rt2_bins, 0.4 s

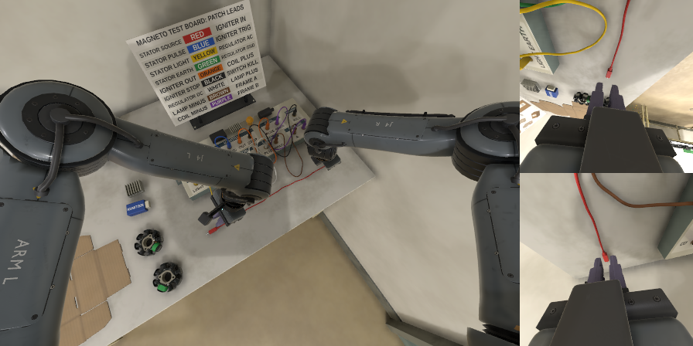R 556 -267 59, 24 -38 -89, 90 43 6, 15. L 354 117 89, -18 42 -89, -87 -50 -6, 15. Base. Head -3 66. Camera 219 -3 736, 40 -2 -92, -5 -100 0

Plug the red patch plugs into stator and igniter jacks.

0 128 123 116 109 130 140 214 125 127 116 136 145 117 214 128 128 128 128 128
